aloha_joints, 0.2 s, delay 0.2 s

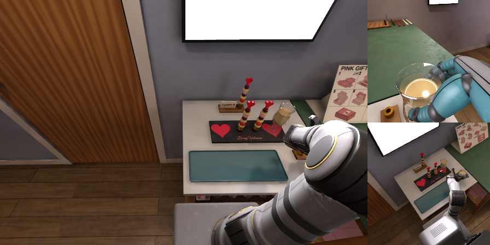R joints 69 9 32 131 88 -45 5, 324 -360 170, 50 -49 -71, -70 -72 0, 52, tips 12 7 104, 18 72 105, 3 72 105. Torso joints 548. Base. Head -1 50. Camera 17 157 696, 65 -1 -76, -1 -100 0
[1.211, 0.155, 0.566, 2.281, 1.540, -0.792, 0.083, 0.64, 0.012, 0.007, 0.104, 0.018, 0.072, 0.105, 0.003, 0.072, 0.105, 0.548, 0.000, 0.000, 0.000, -0.012, 0.865]

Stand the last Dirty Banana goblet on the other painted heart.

[1.076, 0.031, 0.675, 2.371, 1.659, -0.805, 0.068, 0.46, 0.014, 0.024, 0.103, 0.018, 0.062, 0.105, 0.003, 0.064, 0.104, 0.548, 0.000, 0.000, 0.000, -0.013, 0.865]
